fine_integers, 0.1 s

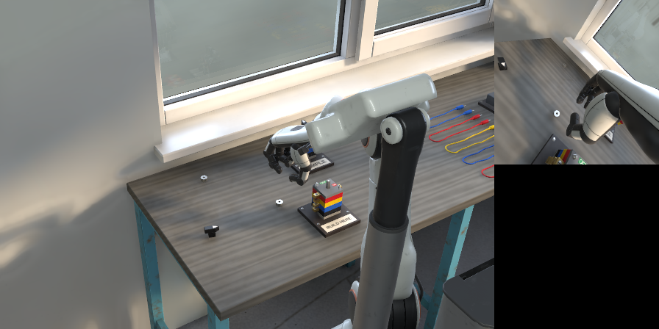R 623 -146 85, 4 1 -100, 97 26 4, 14, tips 24 41 154, 25 92 155, 9 61 104, -14 57 93, -30 56 84. Base. Camera -514 642 1128, 70 -41 -59, -50 -86 0
62310,-14577,8500,18951,24684,495,1439,2411,4083,15387,2454,9165,15542,893,6140,10435,-1399,5708,9342,-3043,5553,8433,0,0,0

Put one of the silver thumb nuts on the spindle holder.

62257,-14575,6804,18944,24659,516,1629,2415,3999,15450,2389,9300,15579,889,6152,10510,-1402,5715,9421,-3024,5554,8485,-3,11,0
